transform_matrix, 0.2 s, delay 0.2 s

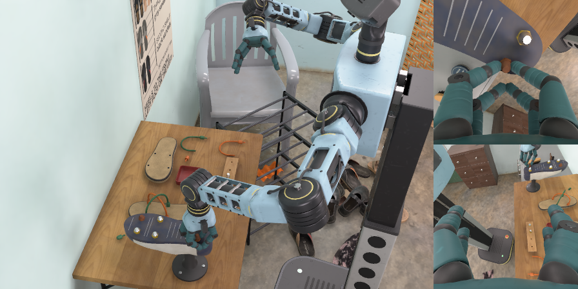R 389 -102 418, -30 80 -51, 95 24 -19, 112, tips 19 -66 131, 19 66 131, -19 66 131, -19 -66 131. L 360 440 182, 1 -1 -100, -73 -68 0, 10, tips 18 13 130, 19 -13 130, -19 -6 130, -19 6 130. Base. Camera -13 1266 1341, 27 -70 -66, -93 -37 0
right matrix: 0.035 0.952 -0.304 0.389 0.545 0.236 0.805 -0.102 0.838 -0.194 -0.510 0.418; gripper: 0.112; thumb: 0.019 -0.066 0.131; index: 0.019 0.066 0.131; middle: -0.019 0.066 0.131; ring: -0.019 -0.066 0.131
left matrix: 0.684 -0.730 0.007 0.360 -0.730 -0.684 -0.005 0.440 0.008 -0.001 -1.000 0.182; gripper: 0.010; thumb: 0.018 0.013 0.130; index: 0.019 -0.013 0.130; middle: -0.019 -0.006 0.130; ring: -0.019 0.006 0.130
base: 0.000 0.000 0.000

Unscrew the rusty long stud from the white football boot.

right matrix: 0.036 0.952 -0.304 0.389 0.545 0.236 0.804 -0.101 0.837 -0.195 -0.511 0.418
left matrix: 0.965 -0.262 0.005 0.355 -0.262 -0.965 0.001 0.431 0.005 -0.002 -1.000 0.181; gripper: 0.000; thumb: 0.018 0.010 0.129; index: 0.019 -0.007 0.128; middle: -0.019 0.001 0.127; ring: -0.019 -0.001 0.127
